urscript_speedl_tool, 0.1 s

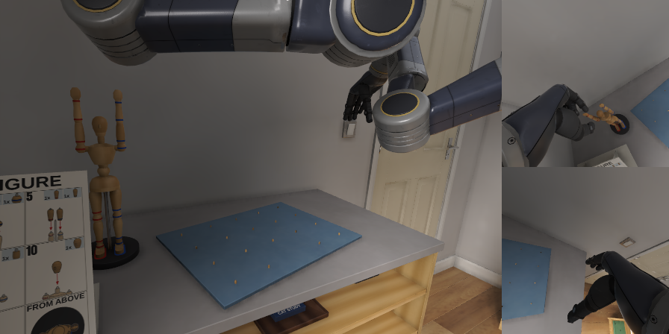R 323 25 835, 0 100 0, -19 0 98, 96, tips 15 -12 123, 21 106 124, 4 106 125, -13 107 122, -28 104 102. L -274 -165 586, 1 100 1, 49 0 -87, 12, tips 15 -27 125, 15 -66 125, 6 -44 74, -10 -40 66, -21 -40 60. Base. Camera 394, 1 22 97, 100 -4 0

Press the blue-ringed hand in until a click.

speedl(in_tool([0.003, -0.002, -0.001, 0.00, 0.00, 0.00]), a=5) # right
rq_move(0) # right
set_thumb([0.000, 0.000, 0.000]) # right
set_index([0.000, 0.000, 0.000]) # right
set_middle([0.000, 0.000, 0.000]) # right
set_ring([0.000, 0.000, 0.000]) # right
set_little([0.000, 0.000, 0.000]) # right
speedl(in_tool([-0.004, 0.023, 0.009, 0.00, 0.00, 0.00]), a=5) # left
rq_move(222) # left
set_thumb([0.000, 0.000, 0.000]) # left
set_index([0.000, 0.000, 0.000]) # left
set_middle([0.000, 0.000, 0.000]) # left
set_ring([0.000, 0.000, 0.000]) # left
set_little([0.000, 0.000, 0.000]) # left
set_base([0.000, 0.000, 0.00])
